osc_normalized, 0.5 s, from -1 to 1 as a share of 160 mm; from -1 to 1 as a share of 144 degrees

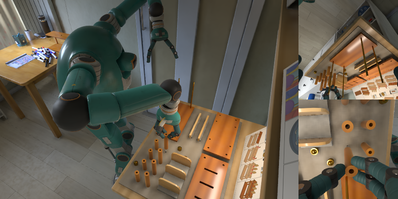R 344 -375 130, -3 3 -100, -90 44 4, 7, tips 0 -11 145, 12 12 146, -12 13 146. L 328 33 250, 12 -48 -87, 98 20 3, 126, tips 0 75 145, 12 -74 147, -12 -74 147. Base. Camera 323 -867 753, -6 75 -66, 100 4 -5

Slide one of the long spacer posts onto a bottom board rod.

[0.122, 0.244, 0.804, 0.001, 0.001, 0.000, 1.00, 0.000, 0.030, -0.018, 0.000, -0.019, -0.002, 0.000, -0.021, -0.005, 0.000, 0.000, 0.000, 0.000, 0.000, 0.000, -1.00, 0.000, 0.000, 0.000, 0.000, 0.000, 0.000, 0.000, 0.000, 0.000, 0.000, 0.000, 0.000]
